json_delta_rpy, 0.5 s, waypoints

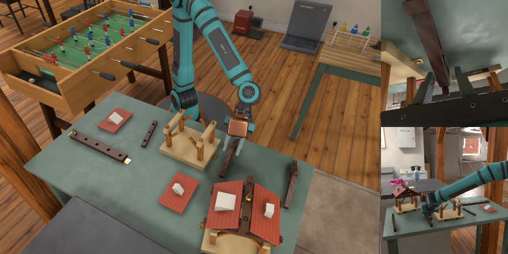R 330 558 55, 66 25 -71, -36 93 0, 40. Camera 879 903 825, -49 -50 -71, -72 70 0

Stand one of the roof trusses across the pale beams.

{"arm": {"position": {"x": 0.2, "y": 0.0, "z": -0.3}, "rotation": {"roll": 0.5, "pitch": -0.1, "yaw": -0.3}, "grip": 0.00}}
